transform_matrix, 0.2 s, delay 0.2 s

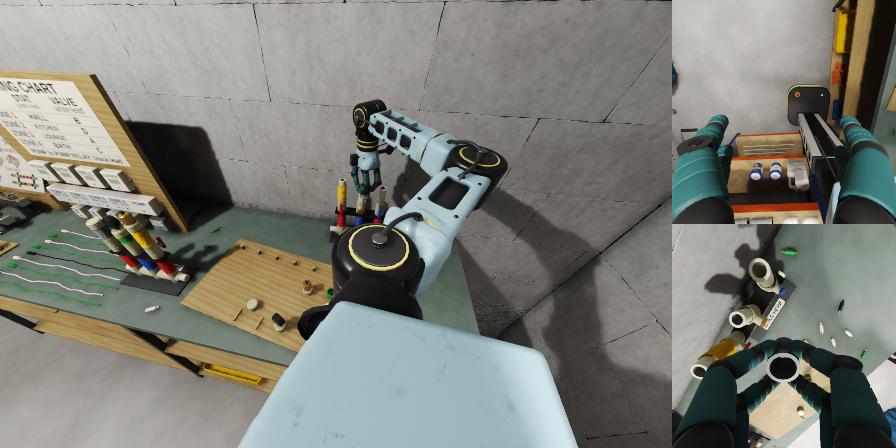R 147 -698 307, -3 0 -100, -65 76 2, 11, tips 19 -14 130, 19 13 130, -19 8 130, -19 -8 130. L 291 259 446, 0 0 -100, 0 -100 0, 112, tips 19 66 131, 19 -66 131, -19 -66 131, -19 66 131. Base. Head -74 43. Camera 73 -81 715, 20 -71 -68, -96 -27 0
right matrix: -0.762 -0.647 -0.031 0.147 -0.647 0.762 -0.004 -0.698 0.026 0.017 -1.000 0.307; gripper: 0.011; thumb: 0.019 -0.014 0.130; index: 0.019 0.013 0.130; middle: -0.019 0.008 0.130; ring: -0.019 -0.008 0.130
left matrix: 1.000 0.001 -0.002 0.291 0.001 -1.000 0.000 0.259 -0.002 0.000 -1.000 0.446; gripper: 0.112; thumb: 0.019 0.066 0.131; index: 0.019 -0.066 0.131; middle: -0.019 -0.066 0.131; ring: -0.019 0.066 0.131
base: 0.000 0.000 0.000
head: -1.300 0.747

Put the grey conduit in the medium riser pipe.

right matrix: -0.806 -0.590 -0.044 0.102 -0.589 0.808 -0.020 -0.771 0.048 0.010 -0.999 0.329; gripper: 0.000; thumb: 0.017 -0.004 0.125; index: 0.021 -0.004 0.121; middle: -0.017 0.003 0.127; ring: -0.017 -0.004 0.128
left matrix: 1.000 0.001 -0.003 0.291 0.001 -1.000 0.001 0.258 -0.003 -0.001 -1.000 0.446
head: -1.297 0.747
